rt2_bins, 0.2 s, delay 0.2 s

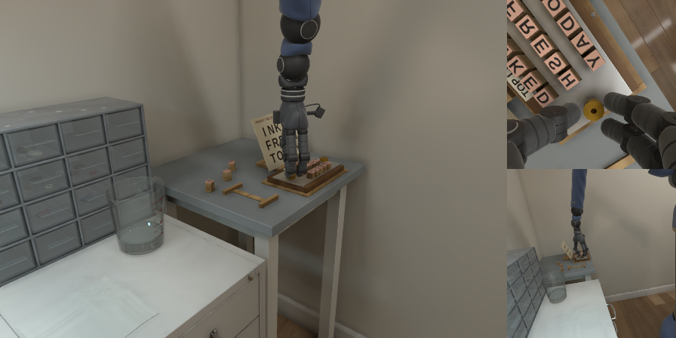R 17 -906 59, -1 0 -100, 18 98 0, 21, tips 0 -22 176, 15 22 178, -15 21 178. Base. Camera 445 -89 409, -34 -87 -36, -93 37 -1

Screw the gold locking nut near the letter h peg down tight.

0 128 129 129 129 127 205 219 128 128 128 128 128 128 128 128 128 128 128 128
